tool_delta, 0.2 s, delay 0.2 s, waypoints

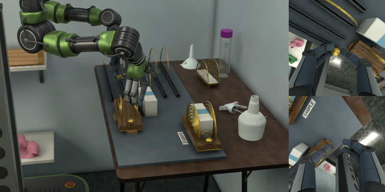R -18 700 1459, 0 100 -1, -50 -1 -86, 28, tips 0 -23 145, 12 22 146, -12 22 146. L -95 768 1833, -1 100 1, 57 1 -82, 14, tips 0 15 144, 12 -14 145, -12 -17 146. Base. Camera 888, 0 43 90, 100 -1 0

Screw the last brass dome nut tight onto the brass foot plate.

R500500500500500499500t500499500i500500500m500501500 L466578528499500492486t500491497i500505498m500511496 B501500500
